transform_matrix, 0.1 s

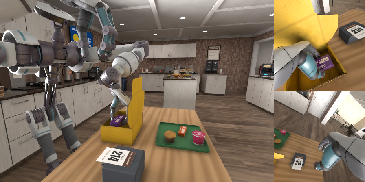R 709 -260 421, 0 0 -100, 100 0 0, 57, tips 21 19 153, 30 97 155, 6 97 154. L 573 12 89, -11 -22 -97, -94 -28 17, 46, tips 21 -22 153, 30 -88 155, 6 -89 154. Base. Camera 1006 -537 379, -50 85 -19, 86 51 0
right matrix: -0.001 1.000 -0.001 0.709 1.000 0.001 -0.002 -0.260 -0.002 -0.001 -1.000 0.421; gripper: 0.057; thumb: 0.021 0.019 0.153; index: 0.030 0.097 0.155; middle: 0.006 0.097 0.154
left matrix: 0.310 -0.945 -0.108 0.573 -0.933 -0.280 -0.225 0.012 0.182 0.171 -0.968 0.089; gripper: 0.046; thumb: 0.021 -0.022 0.153; index: 0.030 -0.088 0.155; middle: 0.006 -0.089 0.154
base: 0.000 0.000 0.000

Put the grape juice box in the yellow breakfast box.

right matrix: -0.001 1.000 -0.001 0.709 1.000 0.001 -0.001 -0.260 -0.001 -0.001 -1.000 0.421; middle: 0.006 0.096 0.154
left matrix: 0.312 -0.944 -0.105 0.574 -0.932 -0.282 -0.226 0.012 0.184 0.169 -0.968 0.061; gripper: 0.031; thumb: 0.022 -0.032 0.152; index: 0.030 -0.081 0.153; middle: 0.006 -0.086 0.153
